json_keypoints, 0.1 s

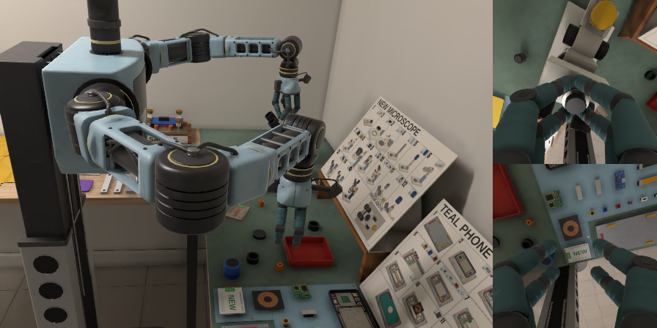R 433 -237 1023, -1 0 -100, -25 -97 0, 38, tips 19 -27 131, 19 27 131, -19 27 131, -19 -27 131. L 549 348 1062, 5 0 -100, 41 -91 2, 0, tips 20 4 129, 19 -7 130, -19 -5 129, -19 7 130. Base. Camera 222 -912 1530, 14 88 -46, 99 -13 7
{"right": {"points": [433.4, -237.5, 1142.5, 439.9, -209.3, 1022.5, 425.2, -265.6, 1022.6], "thumb": [18.6, -27.2, 130.9], "index": [18.6, 27.2, 131.1], "middle": [-18.6, 27.1, 130.9], "ring": [-18.6, -26.8, 131.3]}, "left": {"points": [543.5, 347.9, 1182.3, 553.3, 339.0, 1062.7, 545.1, 357.2, 1062.3], "thumb": [19.7, 4.4, 129.5], "index": [18.6, -6.7, 130.0], "middle": [-18.6, -5.5, 129.4], "ring": [-18.6, 7.1, 130.1]}, "base": [0.0, 0.0, 0.000]}

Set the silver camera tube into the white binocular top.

{"right": {"points": [433.9, -237.6, 1142.4, 440.2, -209.8, 1022.3, 425.7, -265.5, 1022.4], "middle": [-18.6, 27.0, 130.9]}, "left": {"points": [543.8, 348.2, 1181.6, 547.9, 337.9, 1061.7, 551.5, 357.5, 1061.8], "thumb": [18.5, -7.1, 123.4], "index": [18.6, 13.1, 119.2], "middle": [-18.6, 12.2, 119.2], "ring": [-18.6, -13.2, 118.7]}}
